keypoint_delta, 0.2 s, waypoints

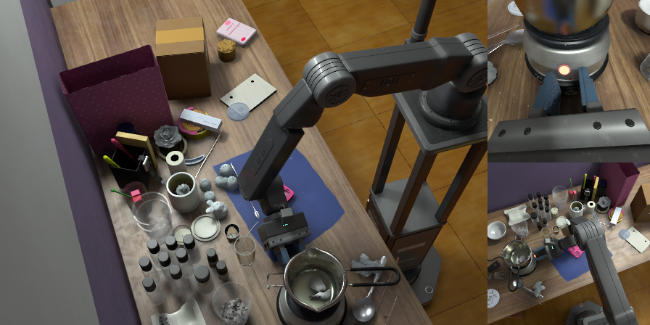R 51 1089 437, 30 31 -90, -91 -19 -37, 27. Camera 1873, -5 84 54, 100 5 0

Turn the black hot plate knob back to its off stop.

R491500497512493504510507503
